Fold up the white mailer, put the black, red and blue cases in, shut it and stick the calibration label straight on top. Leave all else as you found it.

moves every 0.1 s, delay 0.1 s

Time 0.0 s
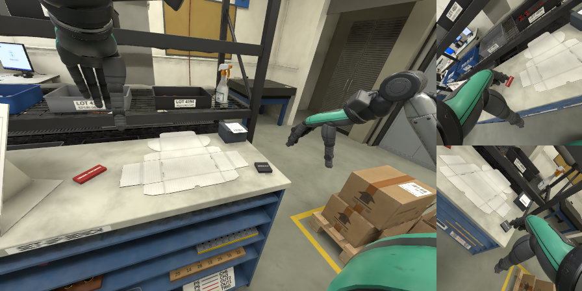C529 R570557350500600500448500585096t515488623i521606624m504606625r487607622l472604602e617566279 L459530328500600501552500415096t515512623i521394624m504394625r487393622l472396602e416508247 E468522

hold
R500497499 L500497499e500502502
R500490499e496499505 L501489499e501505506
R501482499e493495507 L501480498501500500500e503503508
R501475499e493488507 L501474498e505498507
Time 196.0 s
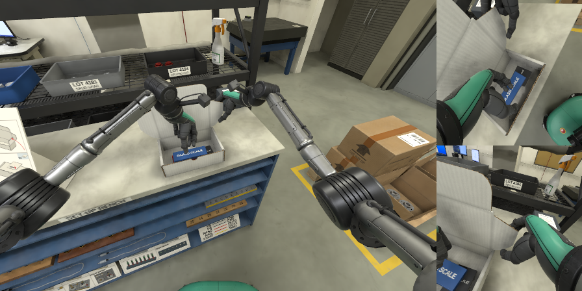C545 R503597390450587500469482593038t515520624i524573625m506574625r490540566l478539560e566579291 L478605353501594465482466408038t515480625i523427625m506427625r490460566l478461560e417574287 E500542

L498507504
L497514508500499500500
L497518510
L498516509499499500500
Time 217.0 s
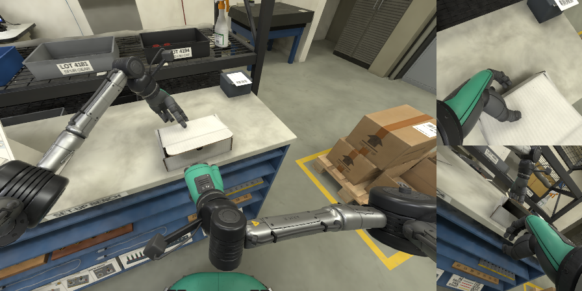C547 R488603307487592536469462587015t515532625i523562625m506563625r490540566l479539560e587582279 L474597364557573463514447417066t515496624i523415625m507415625r490460566l479461560e417573286 E500542

R499470508491500497500 L500510500502500500500t499489500
R501466511490500496500
R504470515491500497500e492486515 Lt498487500
R505479515494500498500 Lt497486499
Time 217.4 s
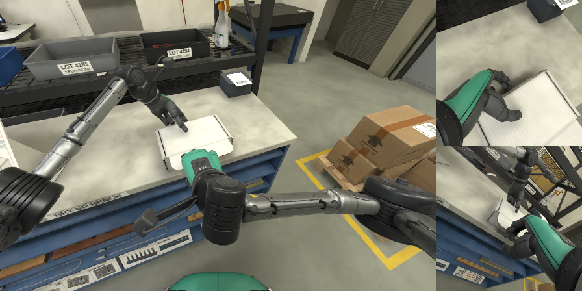C547 R489593309491596526467472590015t515532625i523562625m506562625r490540566l479539560e583579284 L474600364557575466515450415066t516496624i523415625m507415625r490460566l479461560e416574284 E500542

R505489511 Lt497485499
R502496505 Lt496484499
Lt496484499
Lt496483499
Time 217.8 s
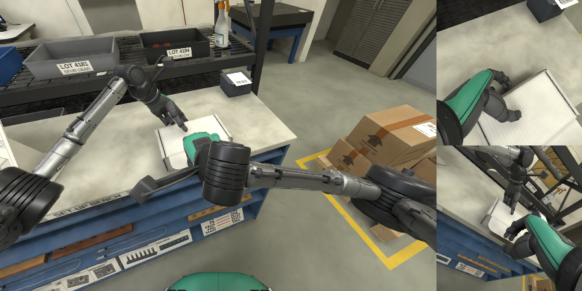C547 R490587312493598521467478592015t515532625i523562625m506562625r490540566l479539560e582576287 L474600364557574465514449415065t516495624i523415625m507415625r490460566l479461560e416574284 E500542

Lt496482499
hold
Lt496481499
R500501503
Lt496480499
Lt496479499
L500506502
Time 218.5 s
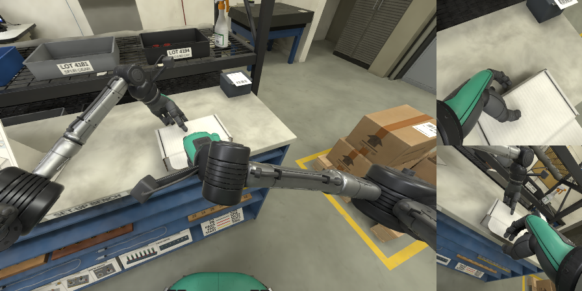C547 R490587313493597521467478592015t515532625i523562625m506562625r490540566l479539560e582576287 L474600364557574465514449415064t516494624i523415625m507415625r490460566l479461560e416574284 E500542

Lt496478499
hold
R499501507501499501500
R497503516503496502500 Lt497477498
R497509520505495502500
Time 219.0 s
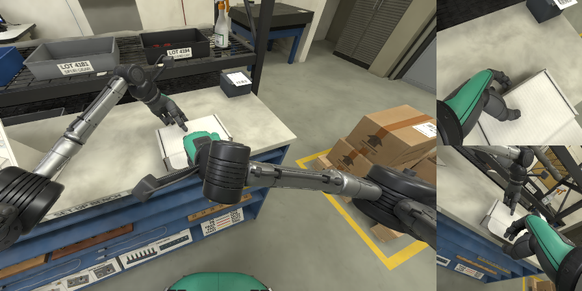C547 R490587314492597522466477591015t515532625i523562625m506562625r490540566l479539560e583576287 L474600364557574465514449415063t515493625i523415625m507415625r490460566l479461560e416574285 E500542

R498517516504496502500
R499523509503498502500 Lt497476497
R499526504502499501500
R499525503502499501500 L499504499501498501500
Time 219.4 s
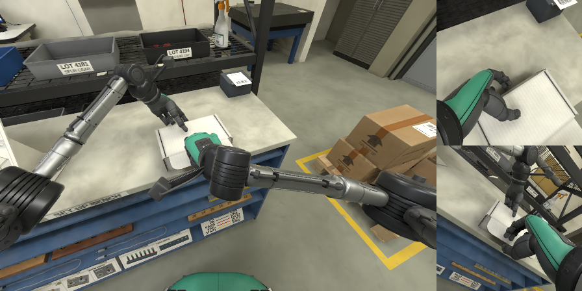C547 R489594320488596527462471588015t515532625i523561625m506562625r490540566l479539560e587577284 L474599364557574465514449415063t515493625i523415625m507415625r490460566l479461560e416574285 E500542

R499526504e505505492 L498499493501494501500t497476497
R498523506501500501500e503504495 L497497492501494501500t497477497
R497515509501500500500 L497499495501496501500
R496508512501500500500i501502501 Lt497487498
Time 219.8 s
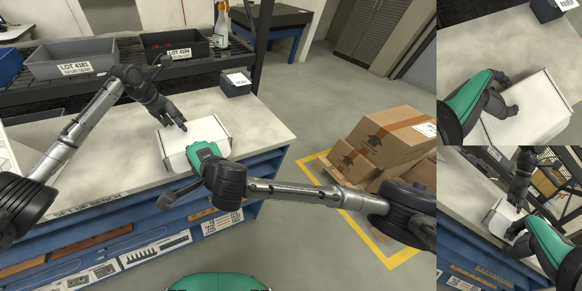C547 R488601321486594530462467586013t515532625i523560624m506561625r490540566l479539560e588579281 L474598361559574468519449416051t515481624i523415625m507415625r490460566l479461560e413575283 E500542

R495503515501501500500i501504501 Lt497492499
R495502514501501500500i502506502m501504502 Lt496496499m499502500
Ri502509503m501506503 Lt496499500
R498503506500500500500i502511504m501509504 Lt496503500i500502500m499505500
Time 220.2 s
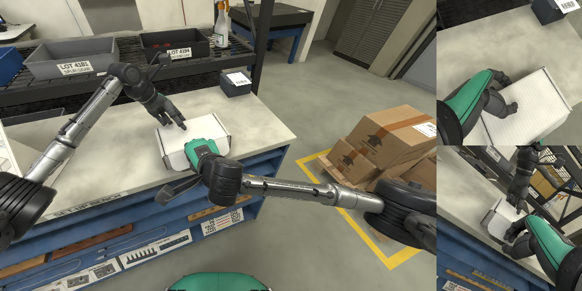C547 R486601325486594532463465586008t515532625i523555623m506556623r490540566l479539560e587580282 L473597361559575469520450416049t515477623i524414625m507412625r490460566l479461560e413575282 E500542

Ri502512504m501510504 Lt496505501
Ri502513504m501511504 Lt496508501i500503501m500506500
Ri502514503m501511504 Lt496509501
Ri502514503m501511504 Lt498508500m499507500
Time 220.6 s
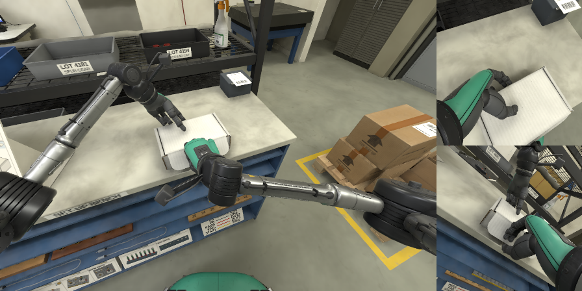C547 R486601325486594532463465586010t515532625i523558625m506558624r490540566l479539560e587580281 L473597361559575470520450416055t512483624i524414626m507413625r490460566l479461560e413575282 E500542

R499502504i502514503m501511504 Lt502506500i500503500
Rm500511503 Lt503504500
Ri502514502m500511503 Lt503502500m499507499
Rm500511503 Lm499508499
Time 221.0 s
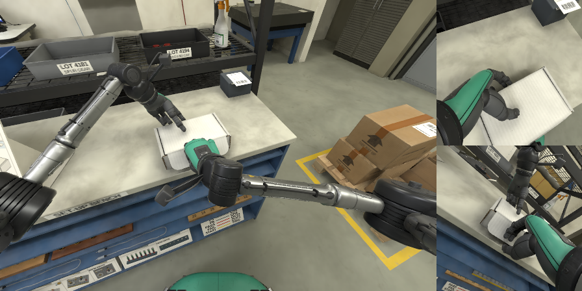C547 R486602324486594532462465586013t515532625i523560625m506560625r490540566l479539560e587580281 L473597361558576470521451415062t514491625i524415626m506413626r490460566l479461560e413575282 E500542

R501504501502500501500
R504508495505500502500 Li500503499
R506511488509501504500i502511502m500510502 Lm500508499r501499500
R508513484511501505500 Lm500508499
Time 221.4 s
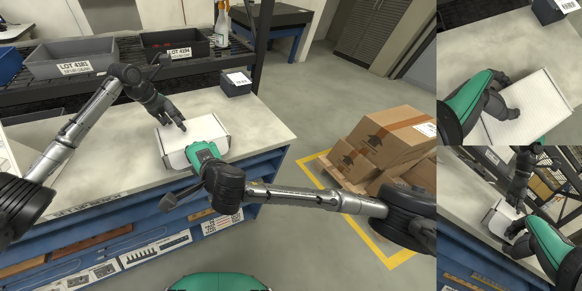C547 R487602323484592537463460584020t515532625i524568626m507567627r490540566l479539560e589581279 L473597361558576470520451415061t515491625i524415625m506414625r490460566l479460560e413575282 E500542

R508511482512500505500i501503501m500502500 Lm499508499r500499501
R507507484511500505500i500500501m500495499
R504504491509500504500i500496500m500492498 L501499499496500499500i500500501
R499500502i499494500m500492498e501499499 L500495502492500498500i500498501m500504500
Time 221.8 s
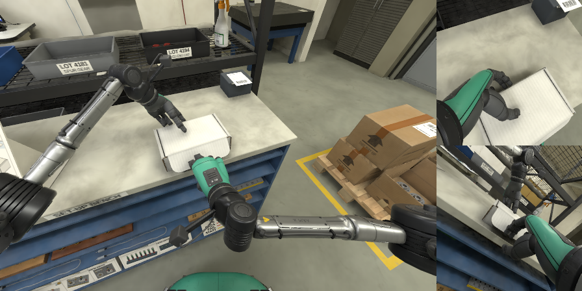C547 R490605317478584550467446577024t515532625i525572627m506570628r490540566l479539560e594585271 L473598361558575470520450416058t515491624i524417625m506418624r490459566l479460560e413575281 E500542

R495498510i499493499e496496507 L499492503490500497500m500503500r500501500
R494497513i499495499 L499493503491500498500m500502501
R495496513i500498499 L499495503493500498500m500502500
R496494512 L499496502495500499500m500502500
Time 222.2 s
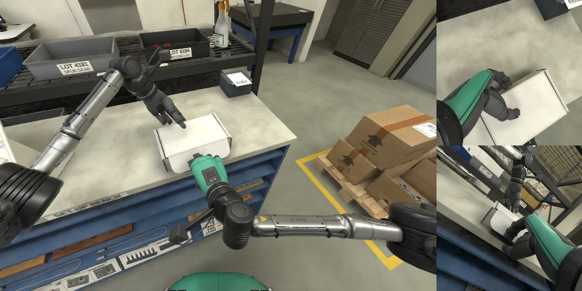C547 R488605320477582553468442575014t515532625i524560625m506562626r490540566l479539560e594584272 L473596362561569461519440423060t515491624i524416626m506417626r490460566l479460560e416573285 E500542

R495492512i500503501 L499497501495500499500m500502500
R495492512i500505501 L499497501496499499500
R496490511 L499498501497499499500m500504499
R497488509499500500500i501507502m500503501 L499499501497499500500m500506499
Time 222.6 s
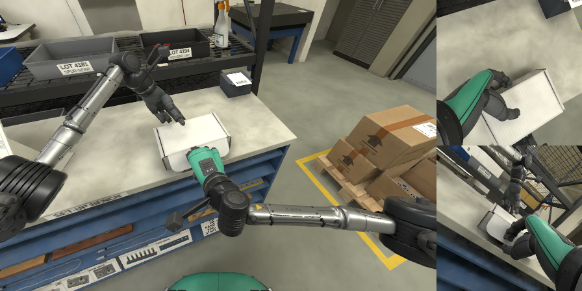C547 R486602324477582553468442575011t515532625i523558624m506560625r490540566l479539560e592584274 L472594362562566457518435426062t515491624i524416626m506413626r490460566l479460560e418571288 E500542

R497485507498500499500i502508502
R497483506i502508502m500503501 L501498500498500499500m500507499
R497486507499500499500i502508502m500503501 L500498500
R497492508498500499500m500501501 Lm500507499
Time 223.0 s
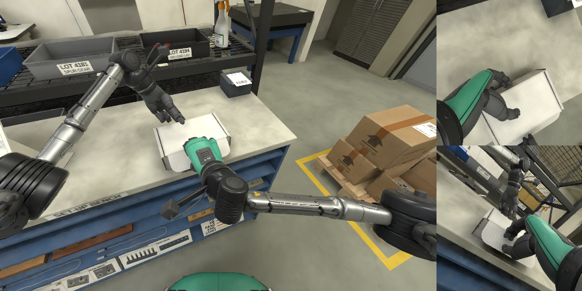C547 R486597326477583551467444576015t515532625i524562625m506562625r490540566l479539560e590582277 L472594363562564456518433428061t515491624i524416626m507413626r490460566l479460560e419570288 E500542

R496495509i499498500m500499500e495495509
R496497509498500500500i499496499e494495508
R497499508500500500500i499496499 L501501499501500501500m499504499
R498500504502500501500t500501499m500501500 L502502497503501501500
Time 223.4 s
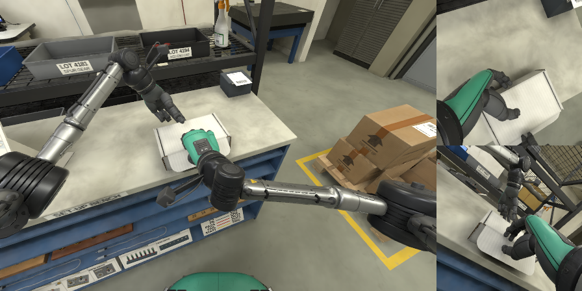C547 R484594329478584549466446577017t515531625i524564626m506561625r490540566l479539560e588580280 L472593363563564455518433428060t515491624i524416626m507416625r490460566l479460560e419569289 E500542

R500502500504500502500 L503504496505501501500
R502503497506501503500t500503499m500502501 L503505495506501501500
R502503495507501503500 L503506495506500502500
R502503494506500502500 L502506495505500502500m499503501
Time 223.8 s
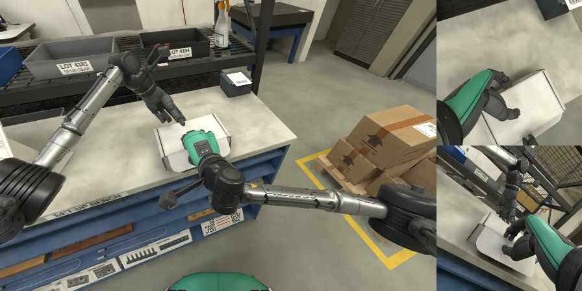C547 R484594330476581554468441574016t515531624i524562625m506562625r490540566l479539560e589581279 L473595362561569460518439423060t515491624i524416626m506417624r490460566l479460560e417571287 E500542

R502502495504499502500 L502505496504500501500m499502501
hold
hold
Lm500501501
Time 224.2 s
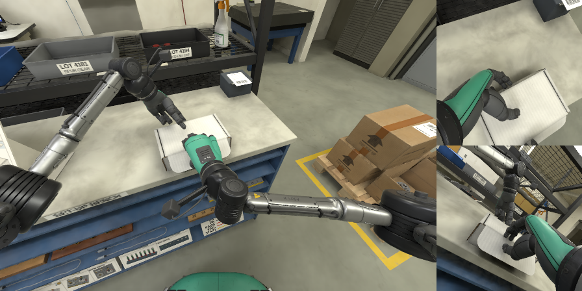C547 R485594328474577558469437571013t515534624i524562625m506562626r490540566l479539560e590582277 L473596361560572464519443420060t515491624i524416626m506417625r490460566l479460560e415573284 E500542

Rt499498501
R501500499
R503498493500501500500t499497501 Lm501501500
R505497485t500496501
R507497479
R508499477t500497501e506501494
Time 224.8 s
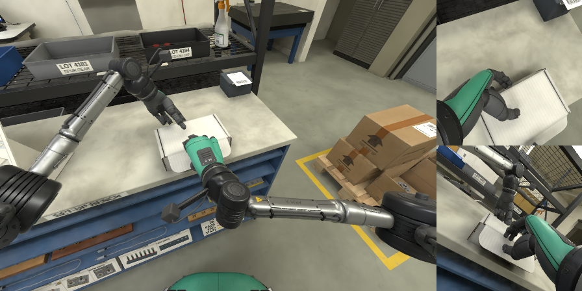C547 R486594325474578558470437571015t514532624i524562625m506562626r490540566l479539560e591583276 L473596361560571463519443420060t515491624i524416626m507416626r490460566l479460560e415573284 E500542

R508504479e507501493
R507510481499501499500t500499500e507503491 Lm500500499
R507514482t501502500e506505489
R506517484t501502499m500499499
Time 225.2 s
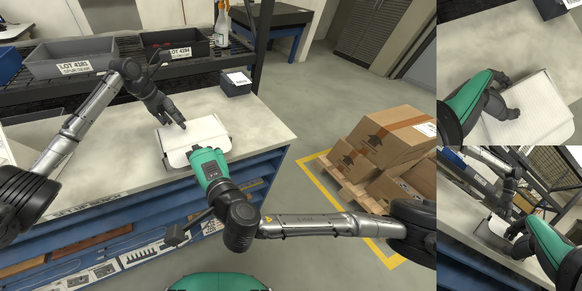C547 R489594318475577558470437571018t514530625i524562625m506563626r490540566l479539560e594583272 L473596361560571463519443420060t515491624i524416626m507416626r490460566l479460560e415573284 E500542

R505521489 Lm500499501
R502523494
R501524498
R500522499
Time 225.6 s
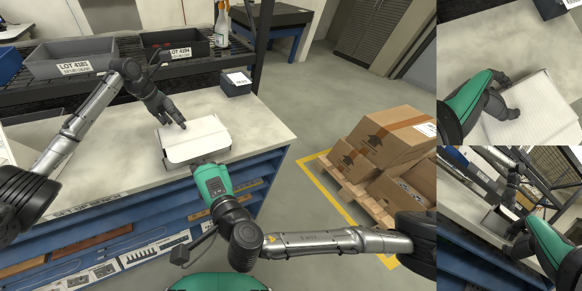C547 R491602313476578558470438572015t515532624i524562625m506561625r490540566l479539560e596586268 L473596361560571463519443420061t515491624i524416626m507415625r490460566l479460560e415573284 E500542

R500513500
R500505500499499500500
hold
R500500500500500500500
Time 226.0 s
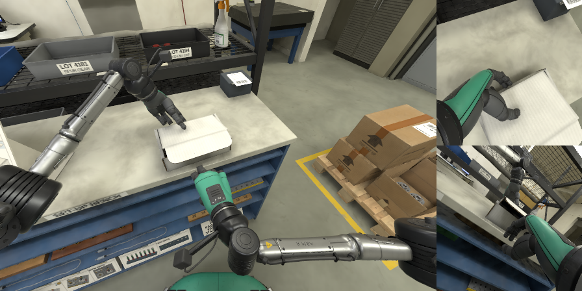C547 R491609312475578557470438572015t515532624i524562625m506561625r490540566l479539560e596587266 L473596361560571463519443420061t515491624i524416626m507415626r490460566l479460560e415573284 E500542

hold
hold
Lt500499500
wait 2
R500499499
hold
R500499499
hold
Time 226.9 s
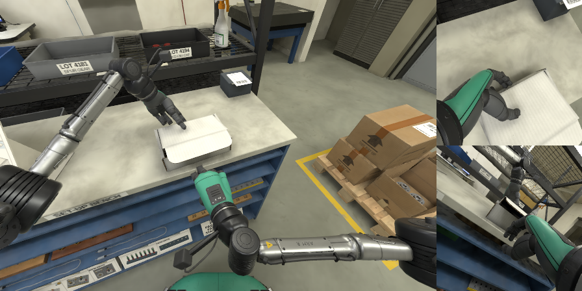C547 R491609312475578557470438572015t515532624i524562625m506561625r490540566l479539560e596587266 L473596361560571463519443420061t515491624i524416626m507415626r490460566l479460560e415573284 E500542

hold
R500490501e501495506
R501481502499500499500
R500475503
R499476503498499499500
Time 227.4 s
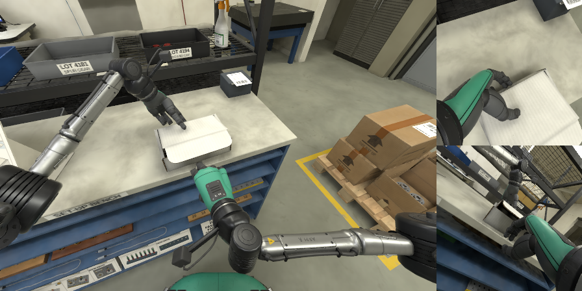C547 R491604313476579556469439573015t515532624i524562625m506561625r490540566l479539560e596586268 L473596361560571463519443420061t515491624i524416626m507415626r490460566l479460560e415573284 E500542

R497479507
R496484511498500499500
R495491512498500499500 L500499500499500500500
R495495511498500499500m500501501 L499498499498500499500
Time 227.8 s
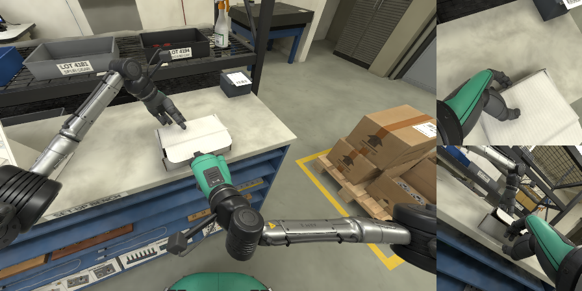C547 R490598315476580555468440574015t515532624i524562625m506561625r490540566l479539560e595584271 L473596361560571463519443420061t515491624i524416626m507415626r490460566l479460560e415573284 E500542

R496498511m500504502 L499498499497500499500m499501499
R497499511m501506502 L500498500496500499500t498499499m499503499
R496499511m501508503e496496507 L500499500496500499500t498498500i499500500m499502500l500501500
R496499511m501510503 L501499500497501499500t498494500i500503500m500504500r500500499l500500499
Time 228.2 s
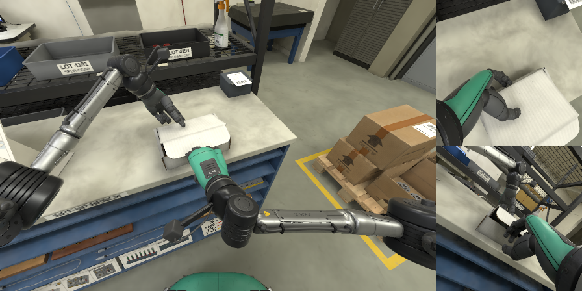C547 R488596319477581553468442575012t515532624i524562625m506556623r490540566l479539560e593583274 L472595362561568460519439423064t517491624i524413626m506410625r490460566l479460560e416572286 E500542

R496498511m500511504 L501499500497501500500t499492500i500504500m500506499r500500497l500500497
R496499512m500513504 L501500499497500500500
R496498512499500500500m500514504 L502501499497500500500r500500497l500500497
R496497512498500499500m501515504 L502502499498500500500r500499498
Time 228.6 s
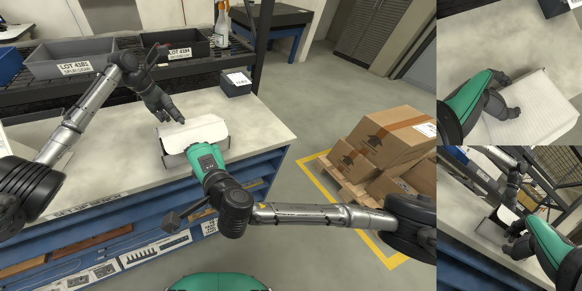C547 R487596322477581553468442575012t515532624i524562625m506556624r490540566l479539560e592583276 L472593362562566457518435426063t518489624i524413626m507410625r490460563l479461557e418570288 E500542

R496496511498500499500m501516504 L502502499498500500500r500499498l500499498
R496496512498500499500m501517504 L502503498498499500500
R496496512m501517504 Lt497493500i499503500m500506500r499499498
R496495512498500499500 Ll500500499
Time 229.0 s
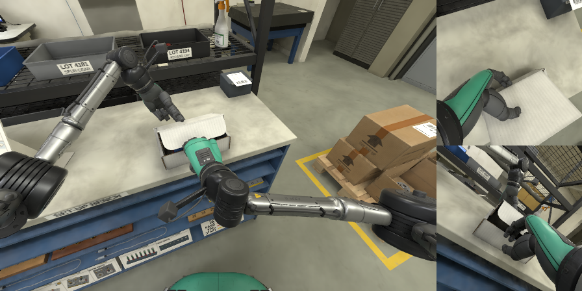C547 R486595325478583551467444576013t515532624i524562625m506559624r490540566l479539560e590582278 L471592363563564456518433428061t518489624i524415626m507411625r490459561l479460555e419569289 E500542

R496496512m501515503 L504506498500500501500t497495500i500502500m500504500r500499498
R497498510498500499500m500509502 Lt498498500
R498499507m500507501 L502502498t499499500i500499500m499502500r500500501l501500500
Rm500505501 Lt499500500l501500501
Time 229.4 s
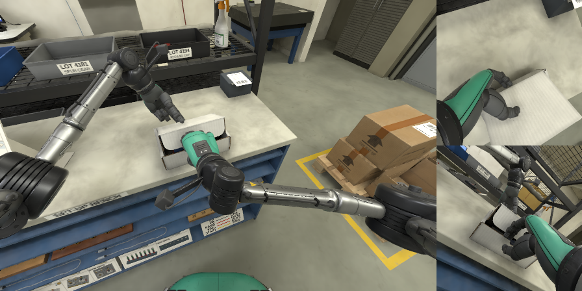C547 R484594329479584549467446578018t515532624i524562625m507568627r490540566l479539560e588581280 L471593363563564456518433429057t516487624i524417626m507413625r490458559l478460554e419569289 E500542

R500499502m500503501 Lr500501502l500501502
Rm500503501 Lt499501500i500499500m500501501r500501502l500501502
Rm500502501 Lr500501502l500500502
Rm500501500 Lr500500502
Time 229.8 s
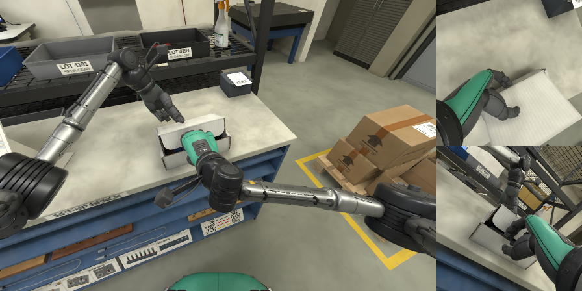C547 R484594329479584549467446578018t515532624i524562625m507566627r490540566l479539560e587581280 L471593362563564456518433428058t517487624i523416626m507413625r490459562l478461556e419570288 E500542

Rm500501500 Ll501500501
Rm500501500 Lt498501500r500500501
L502501499r500500501l500500501
Rm500502501 Ll500500501
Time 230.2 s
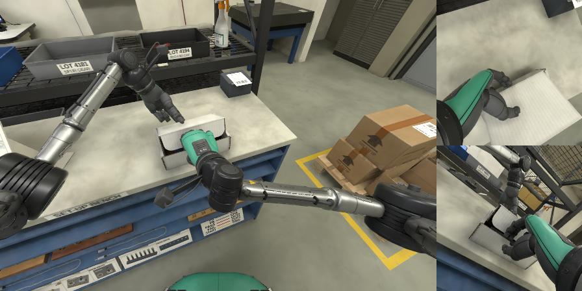C547 R484594329479584549467446578016t515532624i524562625m506563625r490540566l479539560e587581280 L472593362562564456519433428058t517487624i523416626m507412626r490459564l479460557e419570288 E500542

R500500502m500502501
R499500504 L502501498501501500500
L503502497502501500500t499501500
R499500503501500501500 L503503496503501500500r500500501
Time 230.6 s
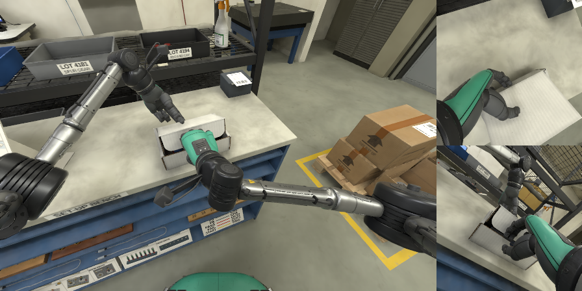C547 R484594329479584549466446577015t515532624i524562625m506561625r490540566l479539560e587581280 L472593362562565456518433428058t516487624i523416626m507412626r490459564l479460558e419570288 E500542

R500500501502500501500 L504505496504501501500
R502501499504500501500m500506502 L504506495506501502500
R502501497505500502500m500507502 L504507495506501502500
R503501495506500503500e506502495 L503506495506500501500
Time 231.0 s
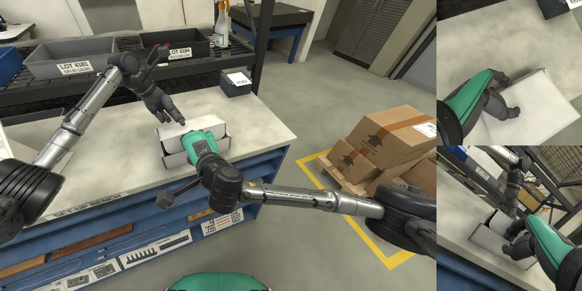C547 R484594329478582552467443576014t515532624i524562625m506559625r490540566l479539560e588581279 L472594362561569460519439423059t517488624i523415626m507413626r490459565l479460558e417571287 E500542

R503501495506500503500m500508502 L503507495505500501500
R503501496505500502500
R501501497 L502504497502500501500
hold
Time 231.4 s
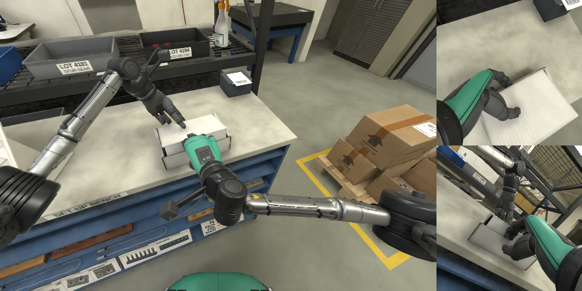C547 R485594327475578558469437571017t515532624i524562625m506565626r490540566l479539560e590582277 L473596361560572464519443420060t517489624i524415626m507413626r490459565l479460558e415573284 E500542

R500500499m501502501
Rm501501501
hold
Rm500499500
R503499494499500500500 L501504498502501500500
R506498486498500499500m500499499 L502506497505501501500
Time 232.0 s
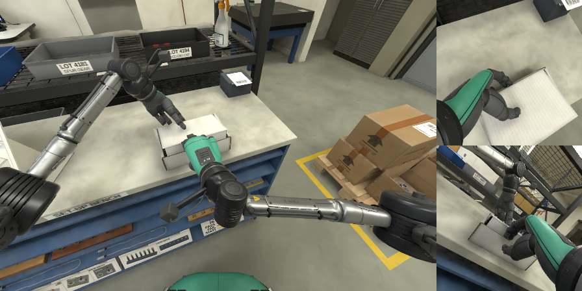C547 R485594327475578558469437571017t515532624i524562625m507565627r490540566l479539560e590582277 L473596361560572465520444419061t517489624i524415626m507413626r490459565l479460558e414574283 E500542

R508497481497500499500m500498499 L502508497506500501500
R509497480497500498500m500498499 L502508497505500501500
R506497487497500499500 L501509498
R503499494 L501512498t498499500
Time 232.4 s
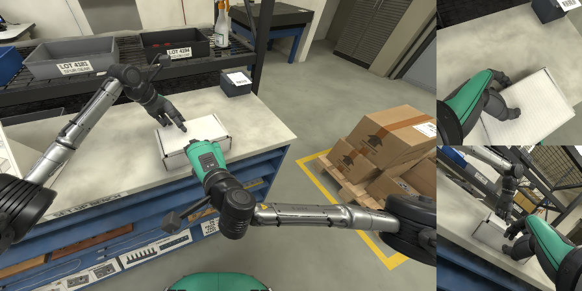C547 R487593322475579556469439573016t515532624i524562625m507563626r490540566l479539560e592583275 L473598360559575469520449416061t517491624i523415626m507414626r490459564l479460558e413576281 E500542

Lt498500500m500501500r500500502l500500501
R500501501 L501511498
Lt497498500
Lt497496500r499500504
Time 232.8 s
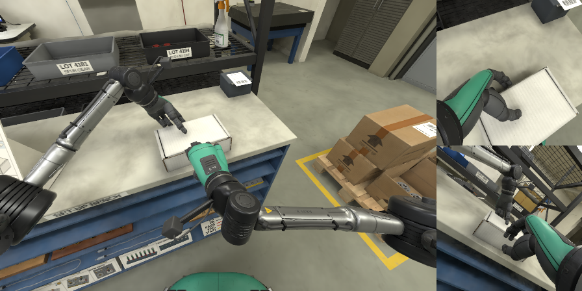C547 R488593319476581554468441574016t515532624i524562625m507562625r490540566l479539560e593583274 L473599361558576470520451415065t517494624i523415626m507415626r490460563l478461559e413576281 E500542

Lt496494500
Rt500498500i500502500m500502500 L501505498t497495500i500501500m500502500
R510496504497500498500t500495500i500504500m500504500 L500498501t498491500i500507500m500508500r500500503
R522490508493499496500t500496500e519480503 L497488504t498487500i500511500m500511500
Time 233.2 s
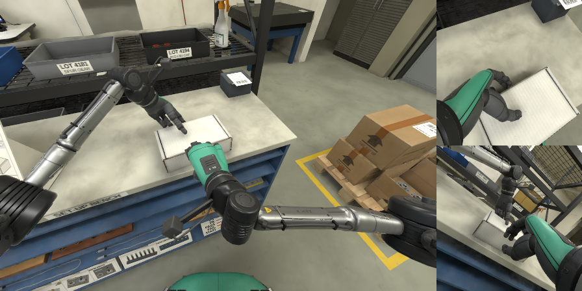C547 R488593319476581554468441574016t515531624i524563625m507563625r490540566l479539560e593583274 L473599360558576469520451415065t517495624i523415626m507415626r490460564l478460559e413576281 E500542

R536486515490499495500e532469500 L491476504t499487500i500506500m500506500
R545484520489498496500e540463493 L485466499501500500500t500496500i500505500m500505500
R549487525e544464482 L480466489504506502500t500497500
R549491528500498500500e542468473 L477470479508514504500t499500500m500502499
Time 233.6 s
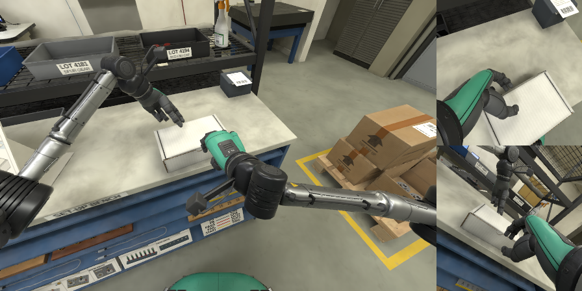C547 R498590323480587546465450579024t515527624i524566625m507566625r490540566l479539560e604573273 L471593361558575469520450415043t515483624i523424626m507424626r490460566l478461559e412573282 E500542

R548495532505499502500e537472468 L477479475512521506500t500492499i500505499m499504498r500499498l501500499
R548498534506499503500 L481490473514525507500t500498500i500500499m499500500r500499500l501500500
R548498535506499503500 L484496473515527507500i500499500m500499501
R548498534507499503500 L486498473515528507500r500500501
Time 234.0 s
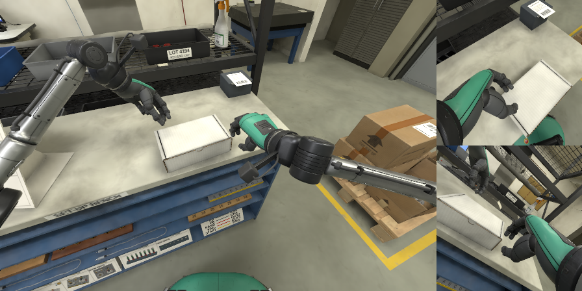C547 R520587336478586546463449578024t515527624i524566626m507566625r490540566l479539560e619561262 L461583352544584469501465406034t515478624i523429625m506428625r490460565l479460559e402571276 E500542

R548497534507499503500 L485497473515528508500
R548498534507499504500 L485498472515527508500
R548498535507499504500 L484498471516527508500
R547498534507499503500 L485498471515527507500
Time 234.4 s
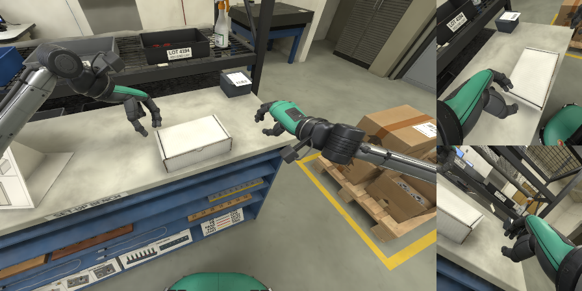C547 R539585350473580553464440572024t515527624i524566626m507566625r490540566l479539560e626554253 L454583341523594475467484407038t515480624i524427625m506427626r490460566l479460559e393569266 E500542

R547497534506499503500 L485498472515527507500
R547498534506499503500 L485498472514527507500e477480466
R547498535507499503500 L486499476513524507500
R546498534507499503500 L489499481510518505500
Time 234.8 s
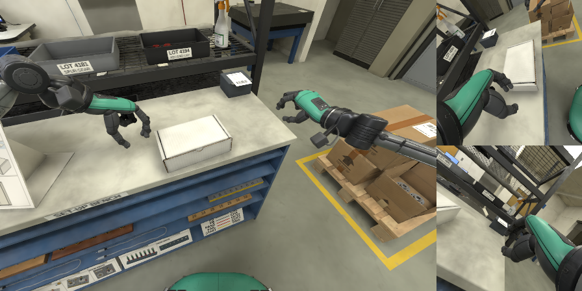C547 R555584363469575559466434567024t515527624i524566626m507566625r490540566l479539560e627553250 L448582332508599489439496421038t515480624i524427625m506427626r490460566l479460559e383564252 E500542

R541498530506500503500 L493500489506511503500
R533498525505500503500 L497500495
R520499515
R509499507
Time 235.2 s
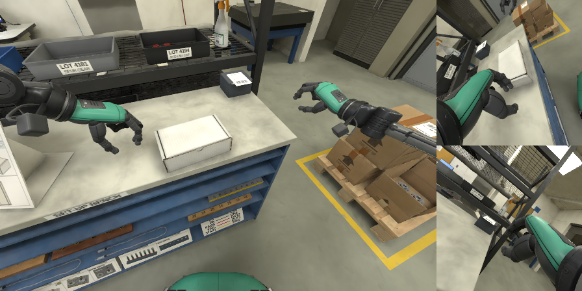C547 R574583377465567565468426559024t515527624i524566626m507566625r490540566l479539560e625556253 L444582326500600502423501436038t515480624i524427625m506427626r490460566l479460559e379558245 E500542

hold
hold
hold
B501499503
